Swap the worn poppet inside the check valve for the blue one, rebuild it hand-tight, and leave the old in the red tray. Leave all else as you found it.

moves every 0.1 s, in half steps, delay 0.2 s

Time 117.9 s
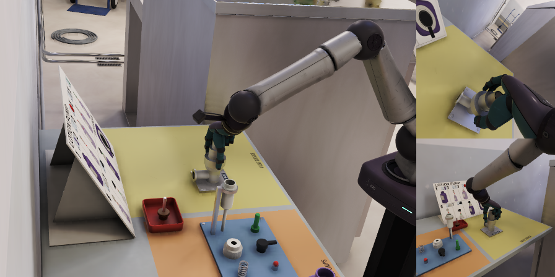C528 R525683563500600499474501597061t515508625i524584626m506584625r490543556l478541551e608592571

R505498496501350502500r500499502
R505498496501362502500m501500500r500498503e539498609
R503498497499372502500r500498504l500500502
R500498500499376502500r500499505
R498494501497378503500r500500502l500500502e484602700
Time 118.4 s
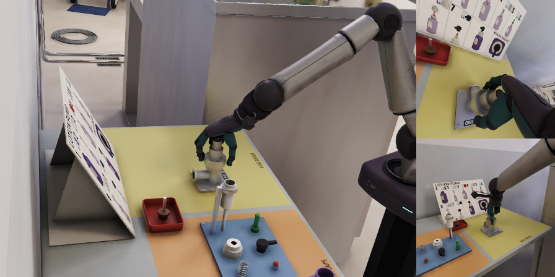C528 R526683562502600501402502518061t515509625i524585626m506584625r490540562l479539557e622584587

R498492501497376503500r500501502
R498490501495374504500r500501502
R499488502495366504500e442700647
R499492504496354501500e421700589
R499494504496344501500e401678524
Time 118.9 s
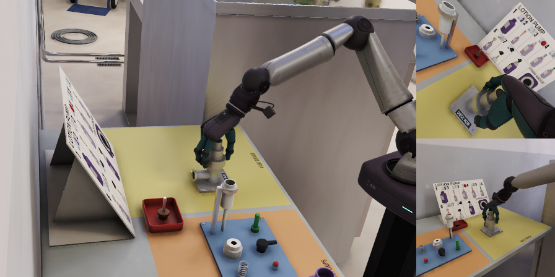C528 R526684562502600502416502446061t515509625i524585626m507584625r490540565l479539559e618603621

R501498504498336501500
R502500501496352499500t500504500i500495500m500495500
R506502498498392499500
R505500496498436499500t500504500m500495500e449536452
Rt500499500i500500499m500499500
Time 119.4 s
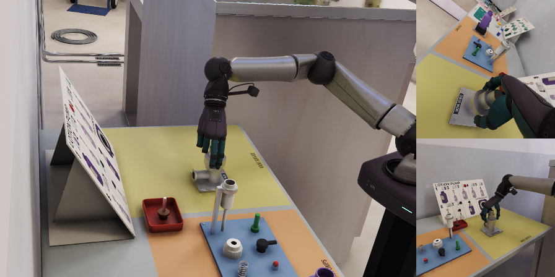C528 R525683563499600500509500400057t515510625i524583626m507582625r490541567l479539559e601634628

Rt500515498i499494499m500493498r500500498l500500499
Rt502532493i499486498m499485496r500500497l500500497
Rt503543488i498480497m499480494l501500497
Rt502536491i499482498m500482495r500500497
Rt501532493i499483498m500483496r500500497l501501498
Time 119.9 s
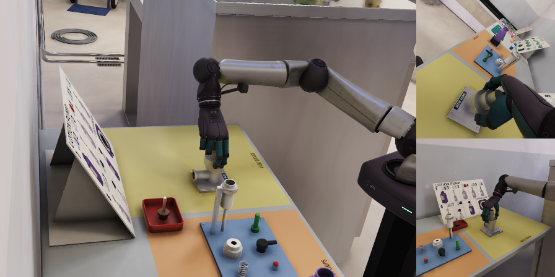C528 R525683563500600500528500404052t516513624i524580625m506580625r490541564l478539557e595639622

R504498499500522500500t501524495i499488498m500487497l501501498
R502498499502570499500t500518497i499491499m500491498r500500497l500500498
R502498501502616499500t500514499i499494500m500493499r500500497l500500498
R502498501501646502500t500510499i499496500m500495499l500500498e608402567
R504500501499656502500t500508500i499497500m500496500r500501497l500501498
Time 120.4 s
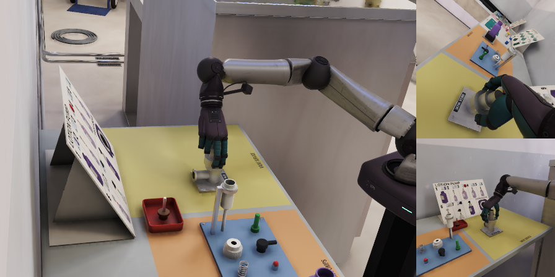C528 R525683562500600501510501401052t515512624i524579625m506579625r490541561l479540554e597637624

R504500501497650503500t500508499
R504500499497642503500t501512499i499495500m500494499l500501499
R504502499499632502500t502518498i499493499m500492498r499501499e564312365
R504502499499626502500t503521497i499491499m500490498
R504500501501622502500
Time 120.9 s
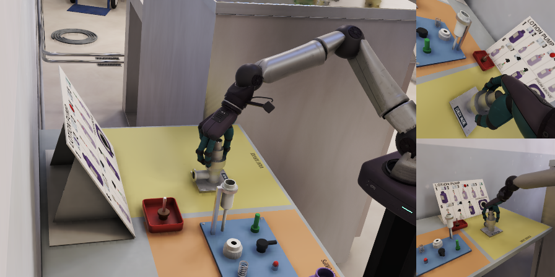C528 R525683562501600501428501430053t514512624i524580625m506580626r490541557l479541552e616612628

R504498501501622502500r500501499l500501499e524394298
R502496501501624502500t505519497
R502496501501630504500t505517498i499492499e490470355
R502496501501644504500t505516498m500491498
R502496499503656503500t503515498
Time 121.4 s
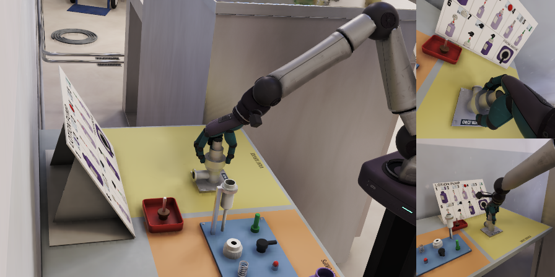C528 R525683562502600499401502514052t513513624i524580625m506580625r490543556l478542551e622585593

R502498499502662501500e418548409
R501498498504666501500m500491499
R501498498504666499500t502517498
R503498497504648499500t502510500i499496500m500495500e405586444
R503498497504606499500t501501500i500501500m500500499
